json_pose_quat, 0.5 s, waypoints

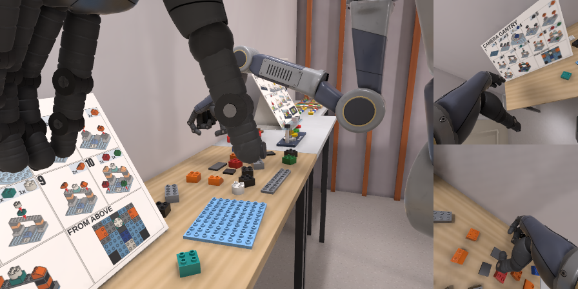R 468 -316 110, 0 0 -100, 96 -28 0, 28, tips 16 17 107, 16 77 108, 6 44 75, -10 40 66, -21 39 60. L 349 310 260, 0 0 -100, -100 0 0, 96, tips 15 12 123, 21 -106 124, 4 -106 125, -13 -107 122, -28 -104 102. Base. Camera 276 452 296, 21 -94 -26, -98 -20 -5
{"right": {"position": [0.468, -0.316, 0.110], "rotation": [0.002, -0.799, -0.601, -0.002], "gripper": 0.028, "thumb": [0.016, 0.017, 0.107], "index": [0.016, 0.077, 0.108], "middle": [0.006, 0.044, 0.075], "ring": [-0.010, 0.040, 0.066], "little": [-0.021, 0.039, 0.060]}, "left": {"position": [0.349, 0.310, 0.260], "rotation": [0.001, 0.707, -0.707, 0.000], "gripper": 0.096, "thumb": [0.015, 0.012, 0.123], "index": [0.021, -0.106, 0.124], "middle": [0.004, -0.106, 0.125], "ring": [-0.013, -0.107, 0.122], "little": [-0.028, -0.104, 0.102]}, "base": [0.000, 0.000, 0.000]}

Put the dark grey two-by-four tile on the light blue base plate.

{"right": {"position": [0.450, -0.366, 0.030], "rotation": [-0.001, -0.816, -0.579, 0.000], "thumb": [0.016, 0.017, 0.106], "middle": [0.006, 0.044, 0.074], "ring": [-0.010, 0.041, 0.066]}}
